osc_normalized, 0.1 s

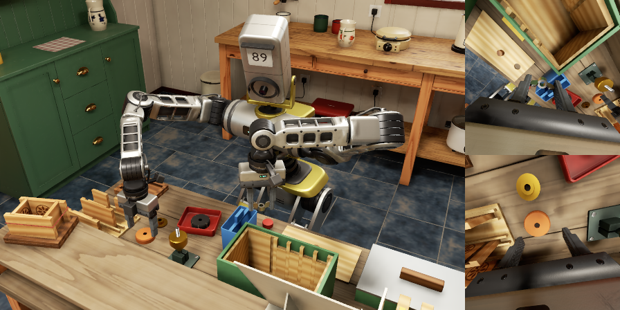R 517 -133 855, 0 0 -100, -17 99 0, 76. L 376 194 1002, 0 0 -100, 68 -74 0, 44. Base. Camera 1100 675 1687, -67 -53 -52, -61 79 -2

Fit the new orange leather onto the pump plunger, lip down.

[-0.012, -0.008, -0.064, 0.000, 0.000, 0.000, -0.39, 0.000, 0.000, 0.000, 0.000, 0.000, 0.000, 0.39, 0.000, 0.000, 0.000]
